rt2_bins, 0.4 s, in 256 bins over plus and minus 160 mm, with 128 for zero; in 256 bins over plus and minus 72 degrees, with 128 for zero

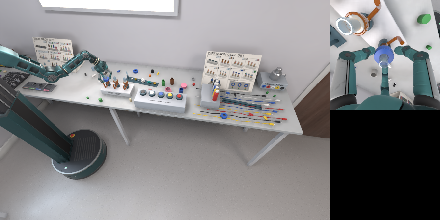R 537 199 127, -1 0 -100, -100 -2 1, 53, tips 0 -35 153, 30 17 153, -30 17 152. Base. Camera 866 -908 986, 9 61 -79, 98 -18 -3

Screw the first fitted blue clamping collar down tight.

0 128 128 128 128 127 133 164 128 128 128 128 128 128 128 128 128 128 128 128
